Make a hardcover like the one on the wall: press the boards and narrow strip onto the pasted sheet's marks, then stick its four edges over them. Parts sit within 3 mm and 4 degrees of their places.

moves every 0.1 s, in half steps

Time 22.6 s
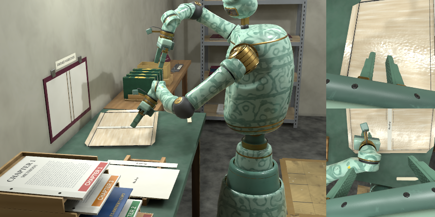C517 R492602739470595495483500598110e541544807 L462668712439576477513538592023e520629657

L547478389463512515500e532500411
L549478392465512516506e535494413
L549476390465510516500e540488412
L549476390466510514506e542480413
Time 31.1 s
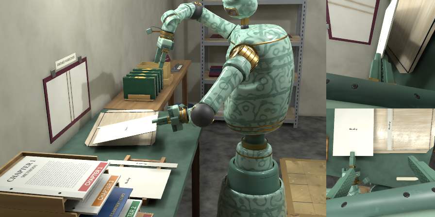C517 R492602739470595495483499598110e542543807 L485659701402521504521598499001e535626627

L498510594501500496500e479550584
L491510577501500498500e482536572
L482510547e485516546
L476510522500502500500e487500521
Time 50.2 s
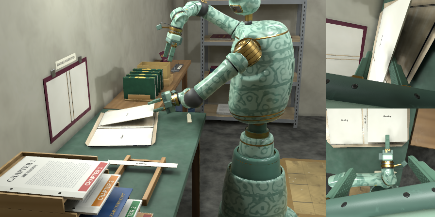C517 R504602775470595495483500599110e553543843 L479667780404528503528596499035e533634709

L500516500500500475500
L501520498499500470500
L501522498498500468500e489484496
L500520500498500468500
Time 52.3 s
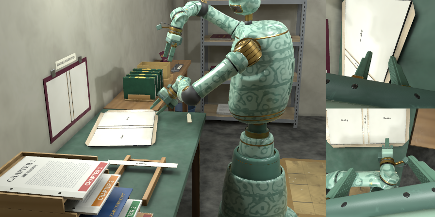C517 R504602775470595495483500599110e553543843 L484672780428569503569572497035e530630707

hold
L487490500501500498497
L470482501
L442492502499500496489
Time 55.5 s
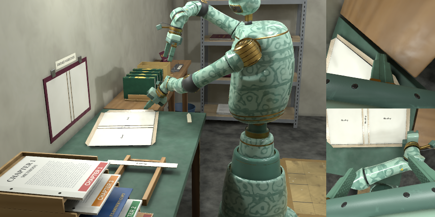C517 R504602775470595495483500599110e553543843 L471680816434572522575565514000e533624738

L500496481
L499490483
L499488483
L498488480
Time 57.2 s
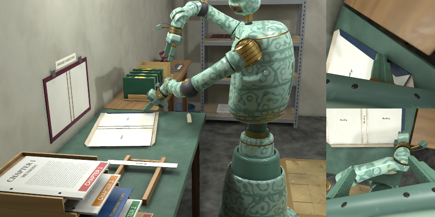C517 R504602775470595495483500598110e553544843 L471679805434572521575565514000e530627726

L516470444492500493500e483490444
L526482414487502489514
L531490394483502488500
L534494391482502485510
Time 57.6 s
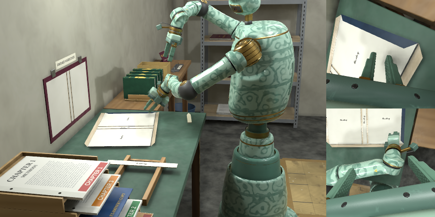C517 R504602775470595495483500598110e553543843 L476675789439577516579561508020e527626711

L535494389482502485500
L535492389482502485508
L533492389481502487500e503480415
L532496392483502488500
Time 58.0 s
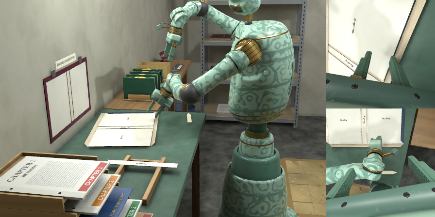C517 R504602775470595495483500598110e553543843 L483673767446584507584554499038e528624692

L528502408489500490500
L522508427494500494500
L515520456
L507528479498500499503
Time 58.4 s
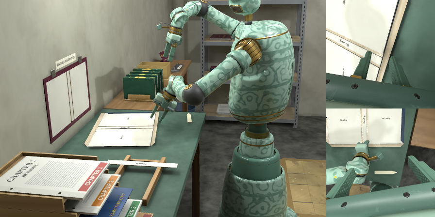C517 R504602775470595495483500598110e553543843 L487674752450587503586550496038e531622680

L498522493
L492514497
L487506500
L483500501
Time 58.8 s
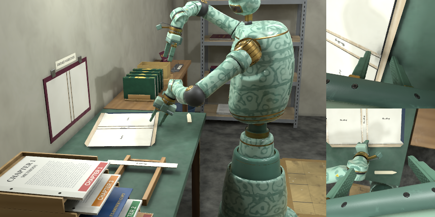C517 R504602775470595495483500599110e553543843 L486678750450587502587550496041e532623680

L478498501
L478496501
L482490503
L482486503
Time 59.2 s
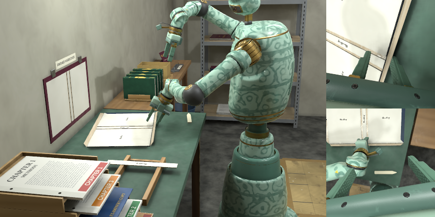C517 R504602775470595495483500599110e553543843 L482678751450587502587550496041e530622681

L480486502
L480492502
L481498500
L483502501
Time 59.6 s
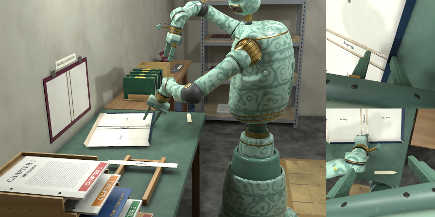C517 R504602775470595495483500599110e553543843 L478676751450587502587550496041e529621682

L487506500
L492510499
L496512499
L500512500
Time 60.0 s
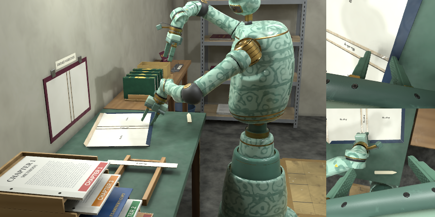C517 R504602775470595495483500599110e553543843 L476678751450587502587550496041e529621683

L500510500
hold
hold
L496492492
L489476482499500502493
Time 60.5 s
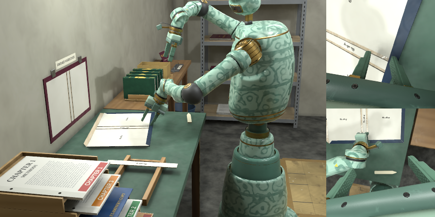C517 R504602775470595495483500599110e553544843 L475678751450587502587550496041e529621683

L473474455501500504500
L460484430502500507494
L449494412501500509500
L447498406501500511494
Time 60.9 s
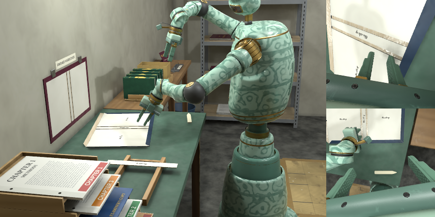C517 R504602775470595495483500599110e553543843 L468674738447585503585553496028e531617674

L445498406499500510500
L447498406499500508494e516476457
L447500406501500509500
L445498406501500509494
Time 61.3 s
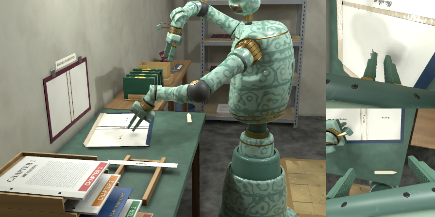C517 R504602775470595495483500599110e553544843 L456674718441581503581559496016e535613665

L447498406501500509500
L447496406501500511497
L448498409499500510500
L448500409499498508495
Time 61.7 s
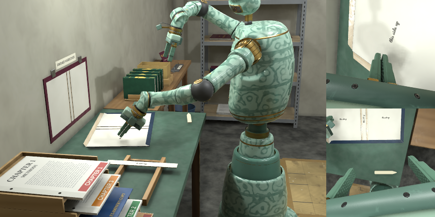C517 R504602775470595495483500599110e553544843 L446674701437577503577563496003e538611660

L450500416500498506500
L456502424500500506500
L464508437
L473514449
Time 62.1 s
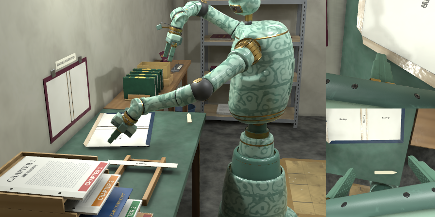C517 R504602775470595495483500599110e553543843 L436675684433575503574567496000e537610661

L484520467
L492524485
L500522500
L502514507
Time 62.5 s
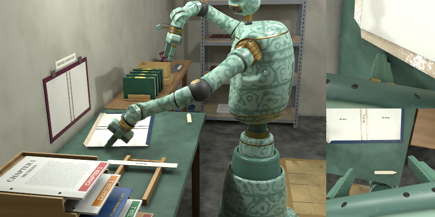C517 R504602775470595495483500599110e553544843 L432679678433574503574567496000e535612664

L503506516
L502500520
L502494520
L501490517
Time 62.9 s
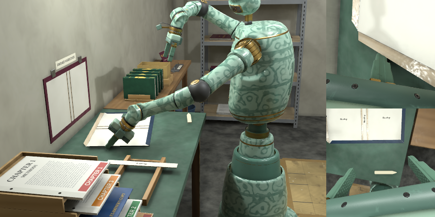C517 R504602775470595495483500599110e553544843 L433680682433574503574567496000e535613665

L501488517
L501488517
L502490520
L501492522e495494503
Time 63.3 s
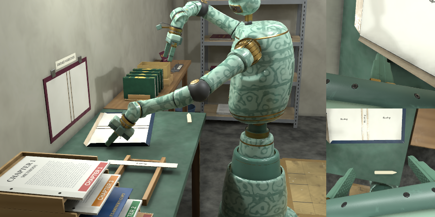C517 R504602775470595495483500599110e553544843 L433678685433574503574567496000e535612665

L503498524e494496506
L503504522
L503508518
L501510511
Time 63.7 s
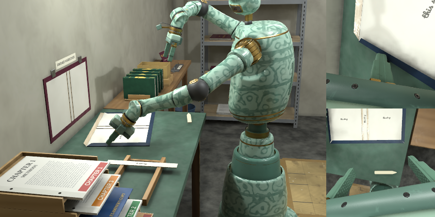C517 R504602775470595495483500599110e553543843 L433679689433574503574567496000e534612666

L501512504
L502510501
L503506499
hold
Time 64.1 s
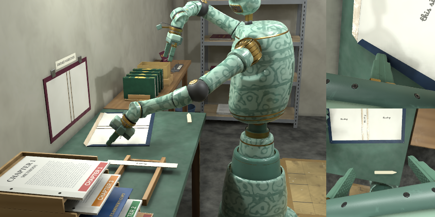C517 R504602775470595495483500599110e553543843 L433680690433574503574567496000e534613667

hold
L500488506
L499470521
L495464553
L491470583
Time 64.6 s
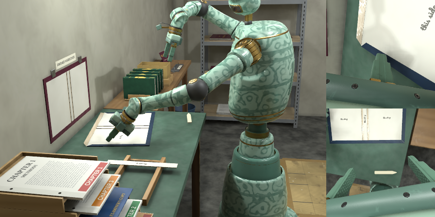C517 R504602775470595495483500599110e553543843 L432676695433574503574567496000e533612668

L490480600
L489484596
L493486571
L498490546
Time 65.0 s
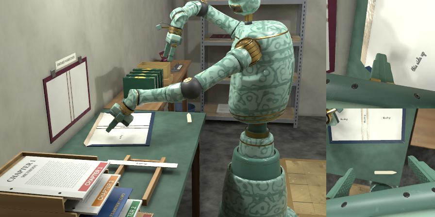C517 R504602775470595495483500599110e553543843 L430672714433574503574567496000e528613677

L499496521
L500498506
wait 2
R502498501
hold
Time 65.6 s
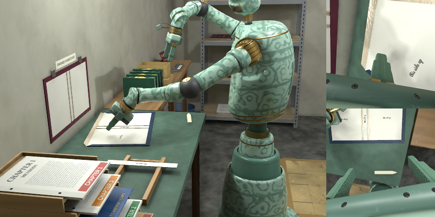C517 R504602775470595495483500599110e553543843 L430672716433574503574567496000e527613679

Re500504500 Le497500491
Re500508500 L500496500e496506486
Re500510500 Le496512486
R501494498e500510500 Le498514487
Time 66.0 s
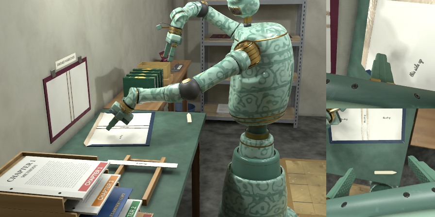C517 R504602775470595495483500599110e553545843 L430672716433574503574567496000e526615677

Re500514500 Le497516484
Re500516500 Le496520482
R502500501e502518501 Le496522482
R502498501e502518501 Le494524481
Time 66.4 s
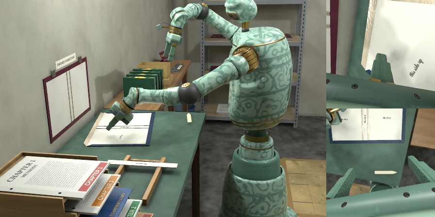C517 R504602775470595495483500599110e553548843 L430672716433574503574567496000e525619674

Re500520500 L502496501e494526481
R504498499e500522500 Le494526481
Re501522498 L500496500e491526482
Re501524498 Le490528484
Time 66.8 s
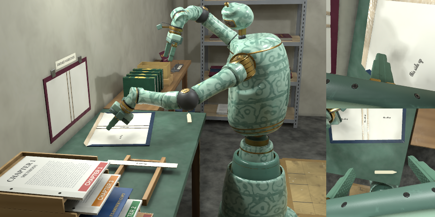C517 R504601775470595495483500599110e553553843 L430671716433574503574567496000e523624670

Re501524498 Le490530484
Re501524498 Le490530486
Re499526496 Le490530486
Re499526496 Le490528486
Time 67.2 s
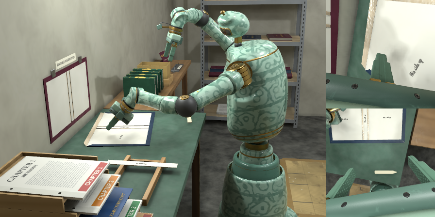C517 R504601775470595495483500599110e553558842 L430671716433574503574567496000e521631667

Re499526496 Le489528488
R503500499500498500500e499524496 Le489528490
Re499524496 L500500500e489528490
Re500524494 Le490526492
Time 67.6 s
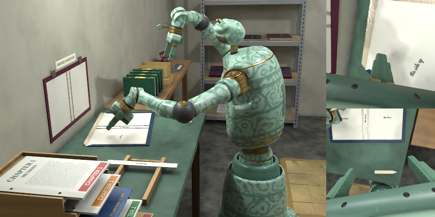C517 R504601775470595495483500598110e553563841 L430672716433574503574567496000e519636665

Re500520494 Le490524492
Re501518496 Le492520493
R502500501e499514497 L502500501e493516496
R502502501e499512497 Le495514496
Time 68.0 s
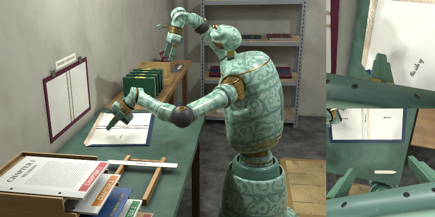C517 R504601775470595495483500598110e553567840 L430672716433574503574567496000e517641664

Re499510497 L500502500
hold
hold
L502498501
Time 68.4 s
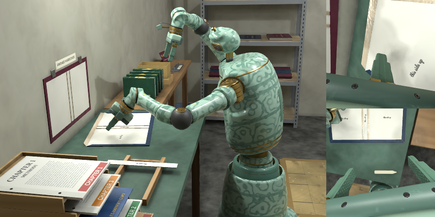C517 R504601775470595495483499598110e553568840 L430672716433574503574567496000e517642664

hold
hold
hold
L492500510
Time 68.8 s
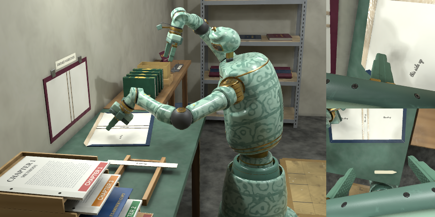C517 R504602775470595495483499598110e553569840 L430672716433574503574567496000e517642664

L480500521
L462500538502502501500
L446498554
L434498565
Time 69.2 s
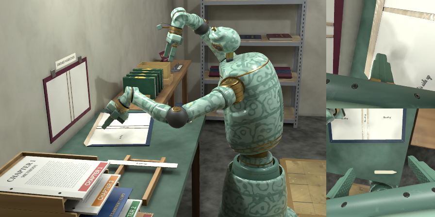C517 R504602775470595495483499599110e553569840 L422672723433574504574567496000e511643672

L430498572
L427498573
L430502570
L442508559
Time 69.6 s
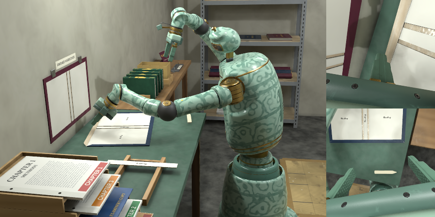C517 R504602775470595495483499599110e553569840 L407672738434575504575566496000e502642694

L456516544
L475524525
L490528511
L497528501
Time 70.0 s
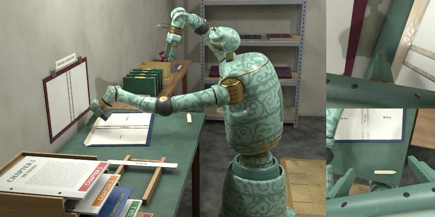C517 R504602775470595495483499598110e553569840 L401677744433574504574567496000e500642705

L501524498
L506514500
L513504500
L518500497
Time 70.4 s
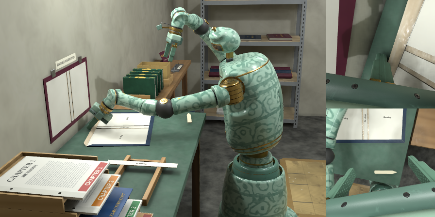C517 R504602775470595495483500598110e553569840 L402680744433574504574567496000e500644704

L518498497
L519492500
L520486498
L522484499
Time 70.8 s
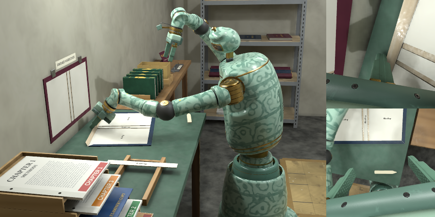C517 R504602775470595495483500598110e553569840 L406679744433574504574567496000e501645700

L522486499
L523490499
L525494500e504496476
L523496499
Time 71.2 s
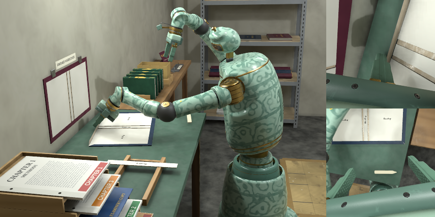C517 R504602775470595495483500598110e553569840 L410677744433574504574567496000e502645695

L522498499
L517502499
L515506499
L511512499
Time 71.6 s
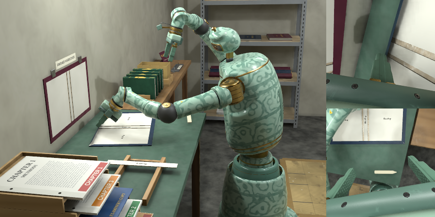C517 R504602775470595495483500598110e553569840 L414677744433574504574567496000e503645692

L506516500
L503516499
L500514500
hold
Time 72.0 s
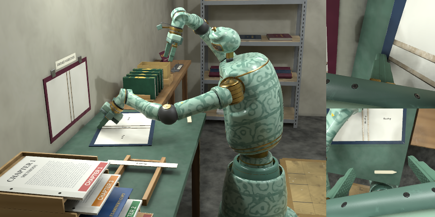C517 R504602775470595495483500598110e553569840 L415680744433574504574567496000e503647691

L500508500
hold
hold
L503486497
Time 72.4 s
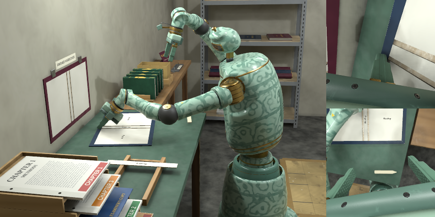C517 R504602775470595495483500598110e553569840 L415680744433574504574567496000e503647691

L511464491501500498520
L532446475
L555446455500500500540
L570450441500500500521
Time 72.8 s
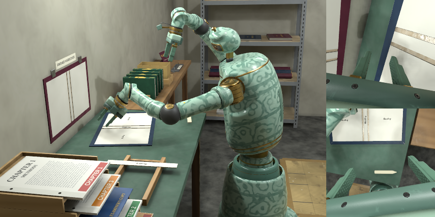C517 R504602775470595495483500598110e553569840 L423670737433574504574567496041e505644683

L578452437500500500522
L580452436
L583452435499500497522
L583452435
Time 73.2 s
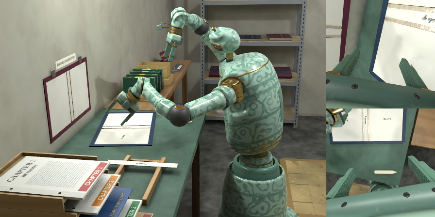C517 R504602775470595495483500598110e553569840 L437662725433574504574567496084e514640666

L580452436501500498519
L578454437
L572456442500500500507
L557466456
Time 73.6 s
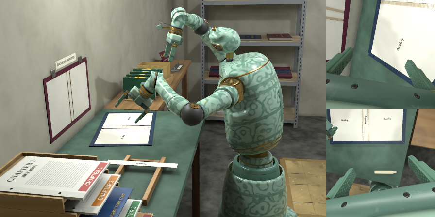C517 R504602775470595495483500598110e553569840 L453653713433574504574568496110e527634652

L537478472
L517490487
hold
hold
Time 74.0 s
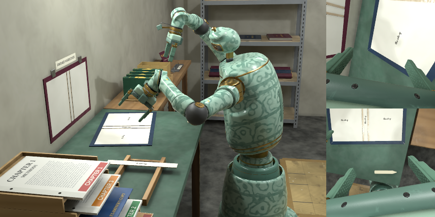C517 R504602775470595495483500599110e553569840 L458650709433574504574567496110e531632649

hold
hold
hold
hold
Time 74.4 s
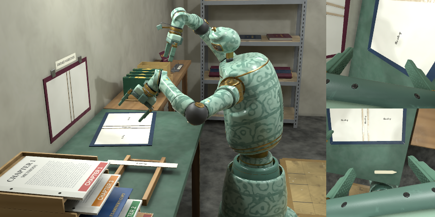C517 R504602775470595495483499598110e553569840 L458650709433574504574567496110e531632649

hold
hold
hold
hold
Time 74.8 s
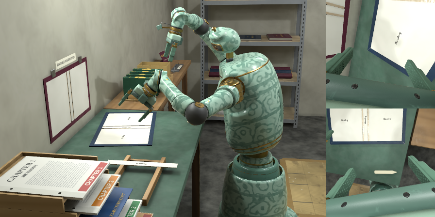C517 R504602775470595495483499598110e553569840 L458650709433574504574567496110e531632649

done
